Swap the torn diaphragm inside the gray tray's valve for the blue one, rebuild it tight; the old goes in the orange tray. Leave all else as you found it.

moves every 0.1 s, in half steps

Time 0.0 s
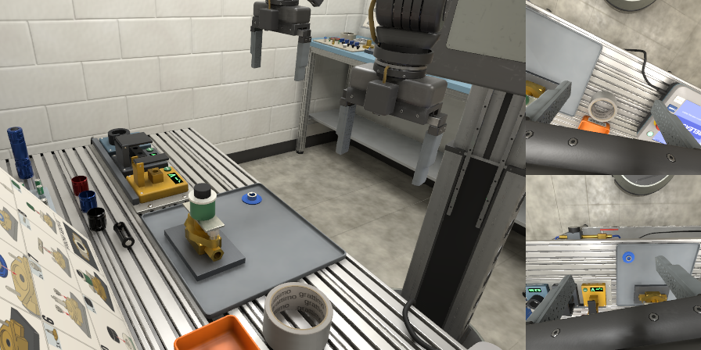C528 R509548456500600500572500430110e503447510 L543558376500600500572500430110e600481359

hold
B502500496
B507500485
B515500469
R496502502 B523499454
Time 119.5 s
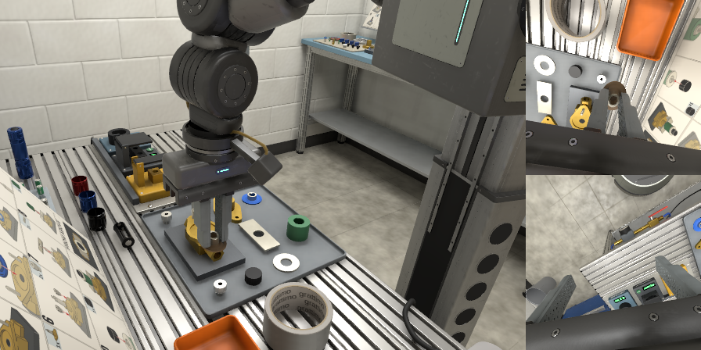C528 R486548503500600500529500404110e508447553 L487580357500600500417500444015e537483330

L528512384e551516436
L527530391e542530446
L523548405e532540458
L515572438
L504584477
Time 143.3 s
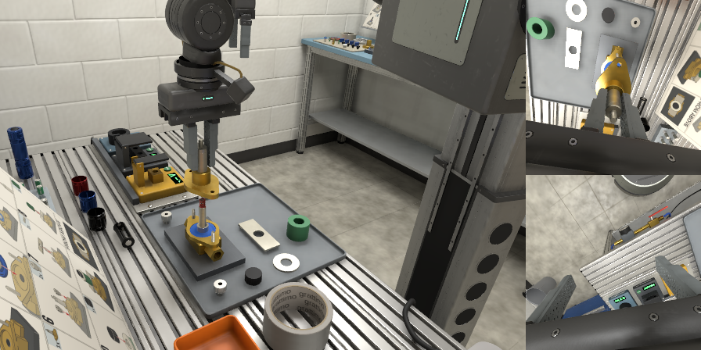C528 R486549504500600500529500404110e508447553 L479570391500600500417500444019e524478355

L501498499
hold
L501506501
L501520501
L501536501
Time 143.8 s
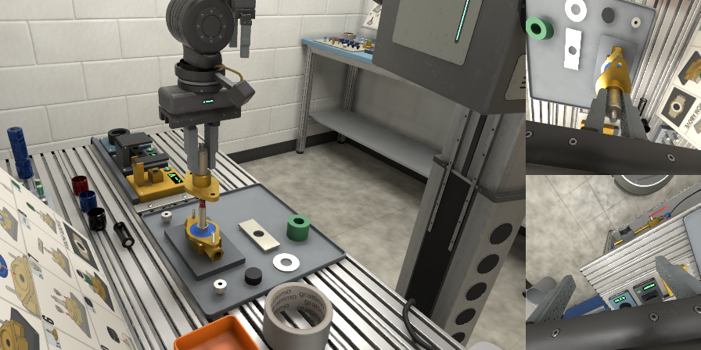C528 R486548503500600500529500404110e508447553 L479572390500600500417500444019e524479355

L501546499
L501550499
L500550500
L500540500
L501528501
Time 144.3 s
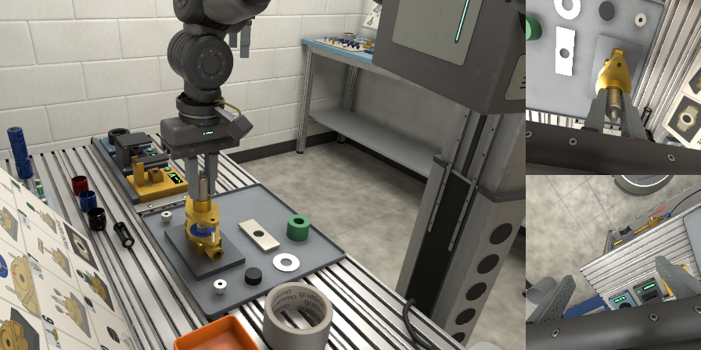C528 R486548503500600500529500404110e508447553 L479584390500600500417500444019e522488355

L501514501
hold
hold
hold
hold
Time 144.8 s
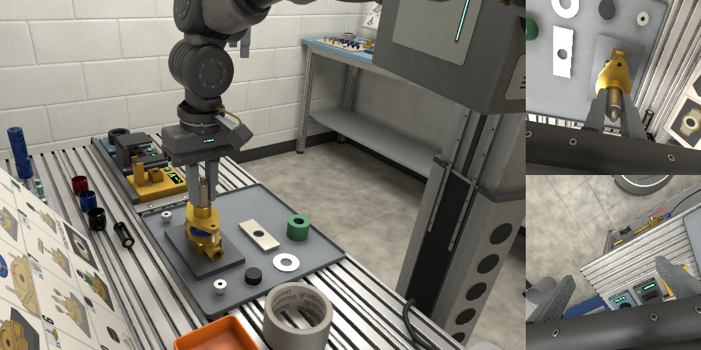C528 R486548503500600500529500404110e508447553 L479586390500600500417500444019e522489355

L500498500
L500502500
L500506500
L501510499
L501510499
L501510499
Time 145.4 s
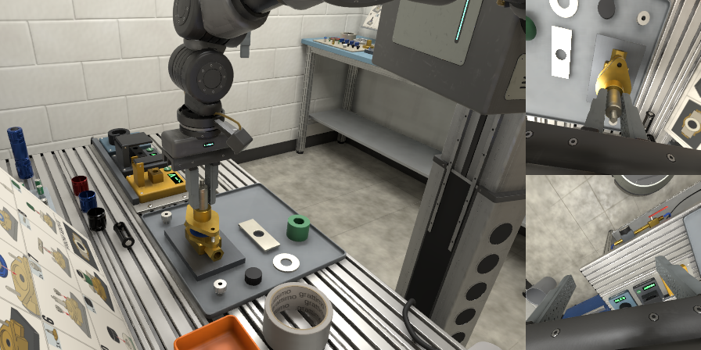C528 R486548503500600500529500404110e508447553 L479588390500600500417500445019e522491355

L500508500
L500508500
L500510500
L500510500
L500510500
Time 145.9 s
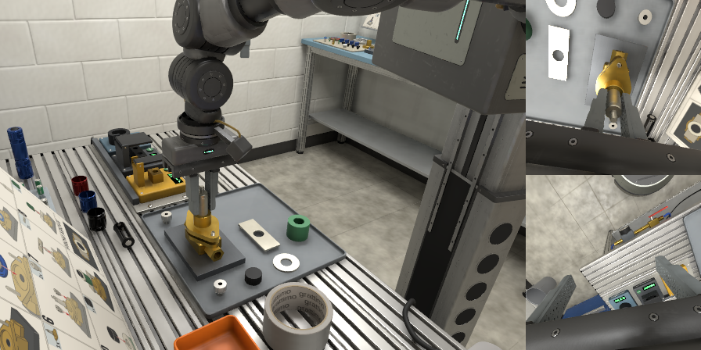C528 R487548503500600500529500404110e508447553 L479591390500600500417500444019e521493356

L500506500
hold
L500498500
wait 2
L500500500500500500512
hold
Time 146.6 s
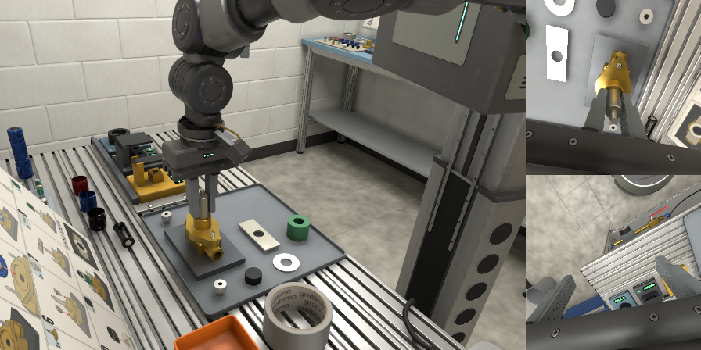C528 R486548503500600500529500404110e508447553 L479592390500600500417500444019e521494356

hold
hold
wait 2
L501488499
L501468499e503472500
L499440501e506452500
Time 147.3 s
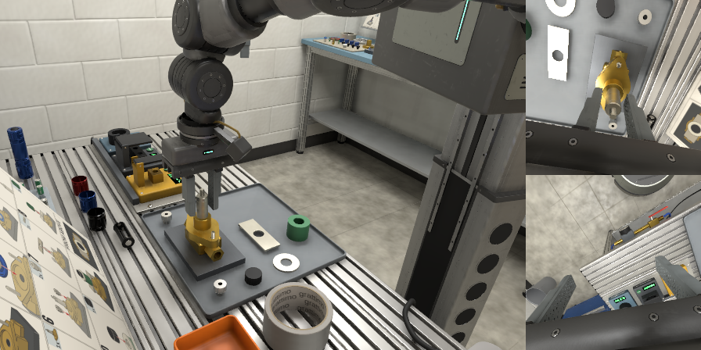C528 R486548503500600500529500404110e507447553 L479589390500600500417500444031e522492356

L499416504e507440504
L481418521
L456442544
L436484563
L429522568
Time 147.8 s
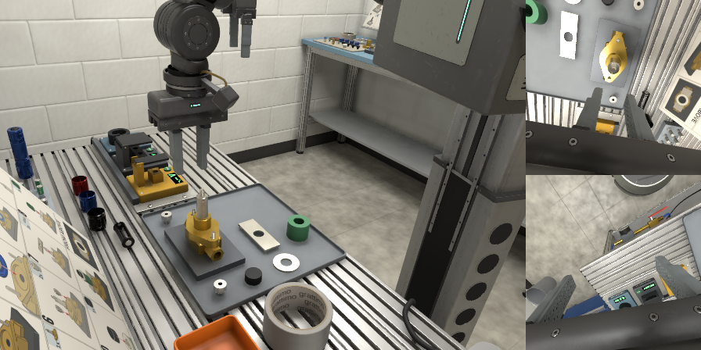C528 R487548503500600500529500404110e508447553 L472575397500600500417500444031e520483366

L434558562
L446580549
L462594533
L476602521
L487592512
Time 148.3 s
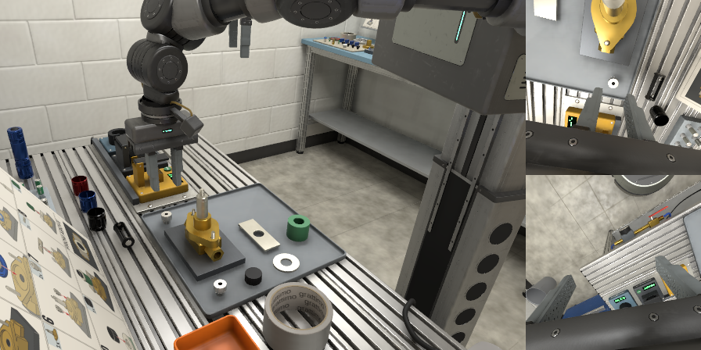C528 R487548503500600500529500404110e508447553 L460593408501600500417501444031e516502390

L492574506
L496546502
L500524500
hold
hold
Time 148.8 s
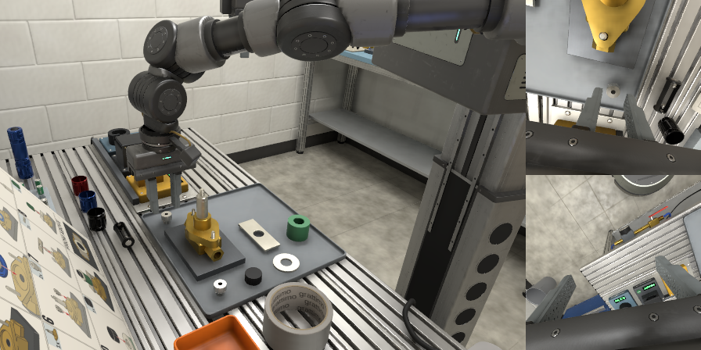C528 R486548504500600500529500404110e508447553 L459604409500600500417500445031e517512396

hold
L501514499
L501526499e502518507
L501530499e505522510
L500520500e505516507
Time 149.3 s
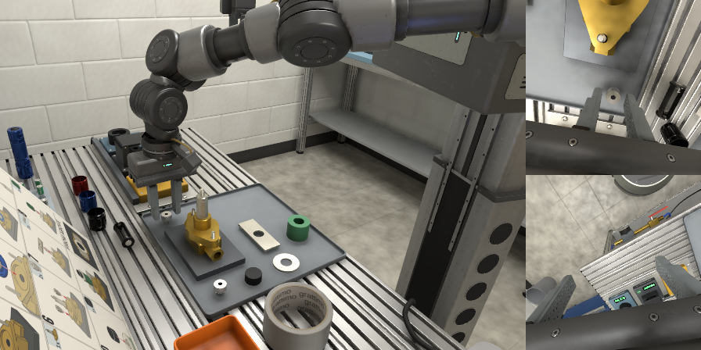C528 R486548504500600500529500404110e507447553 L459607409500600500417500444031e517515397

Le502510504
hold
L500500500
L500500500500500500469
hold
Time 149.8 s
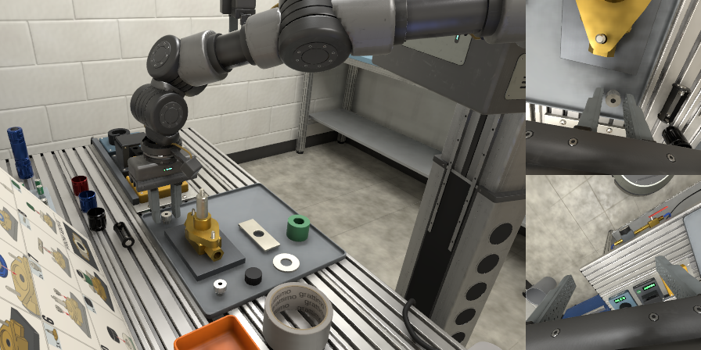C528 R487548504500600500529500404110e507447553 L459609409500600500417500444021e518516397

hold
hold
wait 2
L500480500
L501458499
L507428493
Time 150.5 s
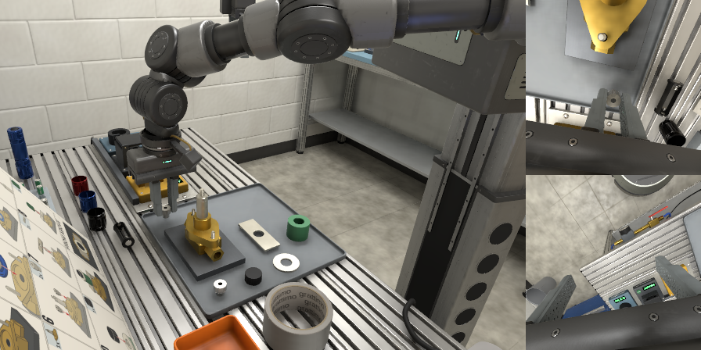C528 R486549504500600500529500404110e507447553 L459604409500600500417500444018e517513396

L520412486
L539410471e497402398
L557426457
L566462449
L562498454
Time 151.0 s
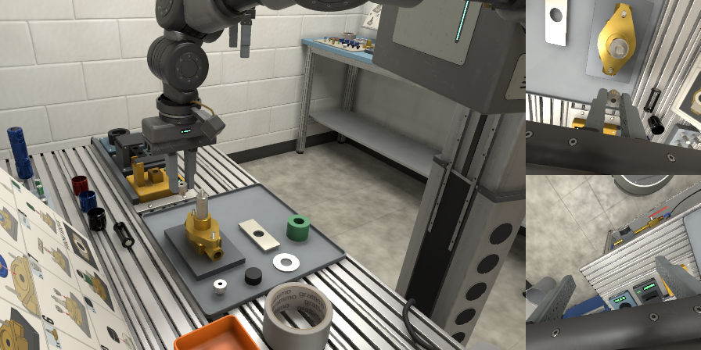C528 R487548504500600500529500404110e507447553 L468588402499600500417499445018e517493372

L541524469
L516524488
L504516498
hold
hold
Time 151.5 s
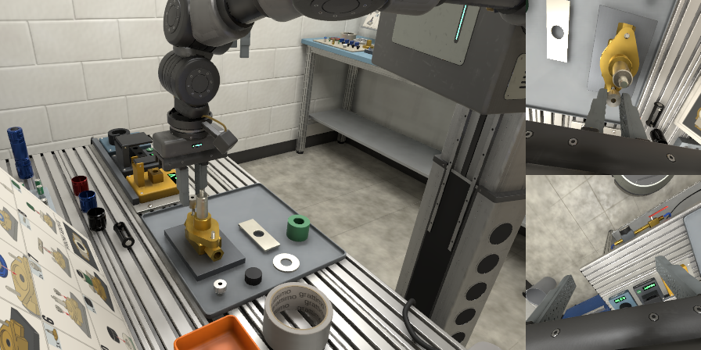C528 R486549504500600500529500404110e508447553 L474592398500600500417500444018e519495366

L501500499
hold
L500502500
L500502500
L503504500500486500500
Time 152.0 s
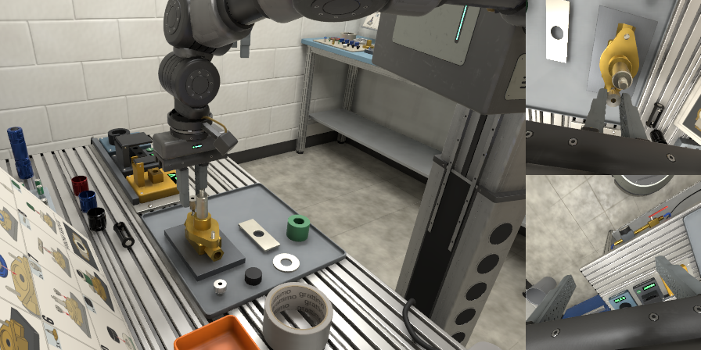C528 R486548504500600500529500404110e507447553 L474592398500600500417500444018e518495366

L503504500500460500500
L501506499500438500500
L499506499500430500500
L500506500500428500500e498516496
L500506500500428500500
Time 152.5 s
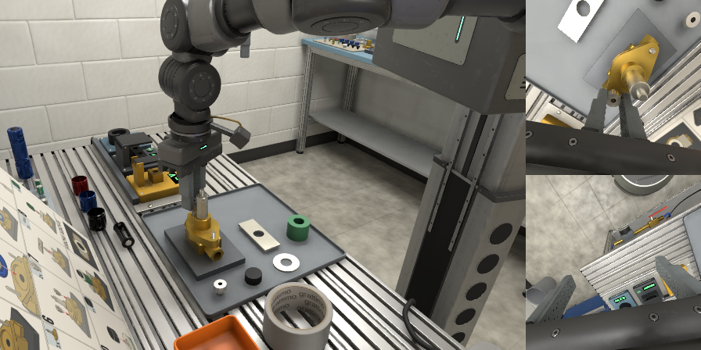C528 R487548503500600500529500404110e508447553 L474593398500600500451500413018e519500364

L500508500500428500500
L500506500500428500500
L500504500500428500500
L501506499500430500500
L501506501500444500500
